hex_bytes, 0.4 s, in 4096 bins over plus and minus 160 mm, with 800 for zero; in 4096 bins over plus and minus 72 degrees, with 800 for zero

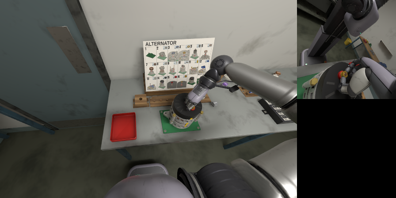R 196 422 255, 1 100 0, -79 1 -62, 7, tips 14 24 91, 15 53 92, 5 36 62, -9 34 56. Base. Head -6 54. Camera 616, 0 81 58, 100 0 0

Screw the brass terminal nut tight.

800800800800800800FFF80C8467D28187977C18007FF7E48008007E5800800800800800
